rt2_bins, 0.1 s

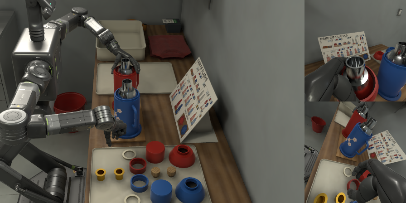R 325 -375 192, 0 0 -100, 43 90 0, 36, tips 15 21 124, 23 72 125, 6 72 125, -10 40 66, -22 39 60. L 394 120 231, -1 -61 -79, -98 18 -13, 96, tips 16 19 119, 22 -111 121, 5 -114 122, -12 -110 121, -28 -105 102. Base. Camera 341 -1527 1181, 10 82 -57, 99 -10 4

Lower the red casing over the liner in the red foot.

0 128 128 128 128 128 128 159 128 128 128 128 128 128 128 128 128 128 128 128 128 128 128 128 128 127 128 128 120 0 128 128 128 128 128 128 128 128 128 128 128 128 128 128 128 128 128 128
